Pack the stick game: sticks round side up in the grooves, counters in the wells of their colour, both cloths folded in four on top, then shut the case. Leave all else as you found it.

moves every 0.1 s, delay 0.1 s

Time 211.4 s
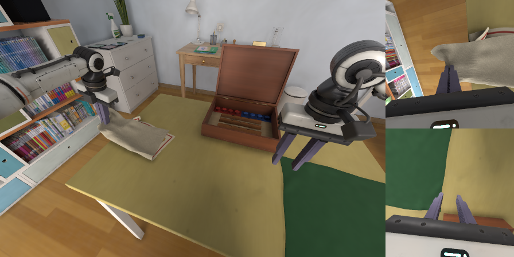C542 R565589312499600501407499538040e627529268 L408602374476597509591525467002e405539295 E500542

R475500505500511500500
R470500507500513500500
R466500508500515500500
R465500508500516500500
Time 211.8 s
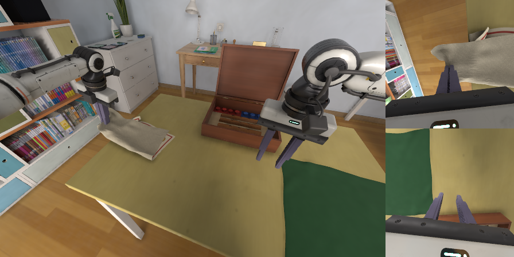C542 R554589315500600501415499553040e621528276 L408602374476597509591525467002e405538295 E500542

R464500507500516500500
R463500508500516501500e471492522
R463500508500516501500e471492520 Le501496499
R464499508500516500500e469493519
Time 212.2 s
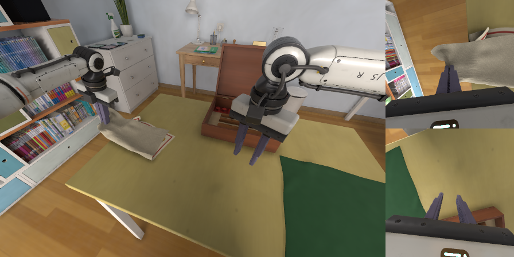C542 R538589318500600500431500572040e608525287 L408602374476597509591525467002e405538295 E500542

R464499508500517500500e467494518
R464500508500517501500
R464500508501516501500
R464500508501516500500
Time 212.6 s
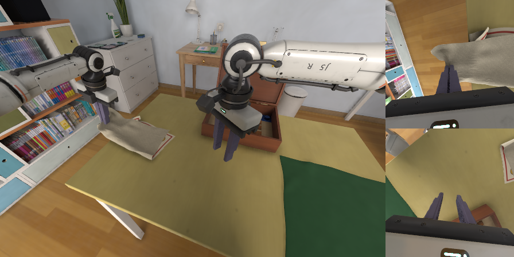C542 R522589322500600500452500588040e594522295 L408601374476597509591525467002e405537295 E500542

R464500508500516501500
R464501508500516502500
R464502508500516502500
R465504508501516503500
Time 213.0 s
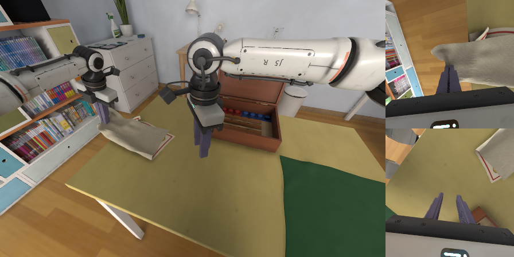C542 R506589325499600500475500597040e579521300 L408601374476597509591525467002e405537295 E500542

R466504508501516504500
R466504507501515504500
R466504507501515504500
R466505508501516505500
